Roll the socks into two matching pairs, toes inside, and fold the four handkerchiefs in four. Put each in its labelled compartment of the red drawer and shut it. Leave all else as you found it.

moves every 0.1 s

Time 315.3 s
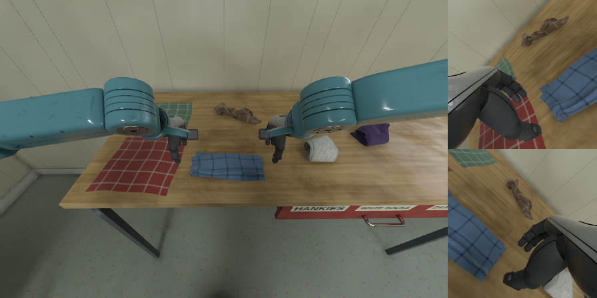C545 R532580331500600500500500600053t515513624i521581625m504581625e598510283 L466580331500600501500501400054t515488624i521419625m504419626e394539291 E500545

R500501500 L500502500
Re501503501 Le500503502
hold
hold
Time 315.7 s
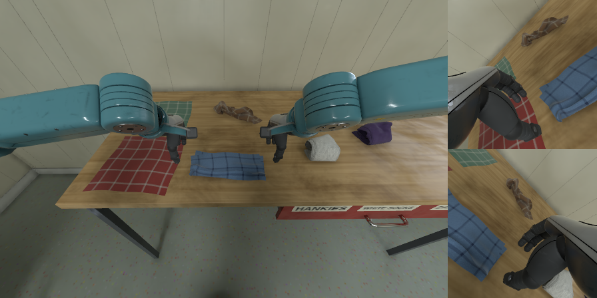C545 R532578330500600500500500600053t515513624i521581625m504581625e599510282 L466578330500600500500500400054t515488624i521419625m504419626e395539291 E500545

hold
hold
R499501501500501500500 L499501500
R497501503500504500500 L491500501
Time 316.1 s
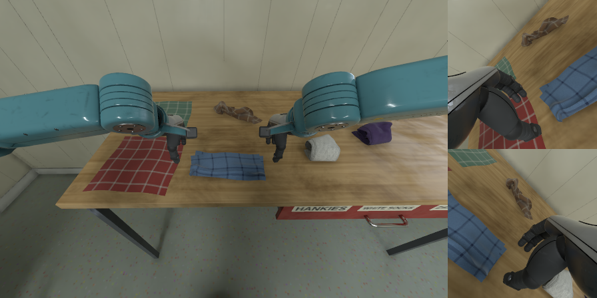C545 R531579331500600500502500600053t515513624i521581625m504581625e598510282 L466579330500600500500500400054t515488624i521419625m504419626e394539291 E500545

R494500504500508500500 L483498501499499500500
R491500504500511500500 L476498501499498500500
R490501505500513500500t500501500i500499500m500499500 L473498501500497500500
R490502505500514500500 L470497501500497500500
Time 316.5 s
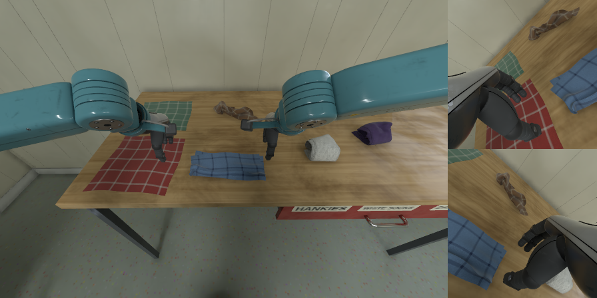C545 R528579333500600500518500598053t515513624i521580625m504581625e592509286 L456578331500600500503500400054t515488624i521419625m504419626e388539286 E500545

R489502505500515500500 L469497501500497500500
R489502505500515500500 L467497502500496500500
R488503506500516500500 L466497502500496500500
R488503506500517500500t500504500i500497500m500498500 L466496502500497500500e480496476
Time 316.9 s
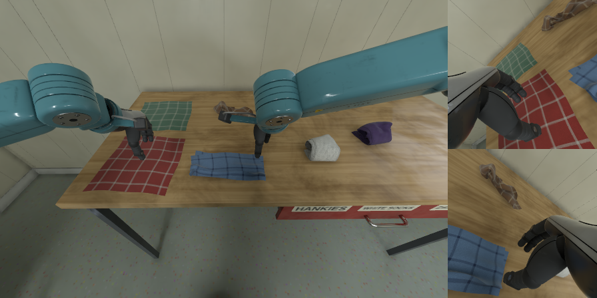C545 R523580335500600500541500591052t515513625i521580625m504580625e581509291 L441576332500600500508500400054t515488624i521419625m504419626e379539277 E500545

R487503505500517500500t500502500i500498500 L466497502500497500500
R487504504500518500500t500505500i500497500 L466497502500496500500
R488505504500518500500t500501500i500499500 L468497501500497500500
R487505504500518500500t500499500 L470497501500497500500
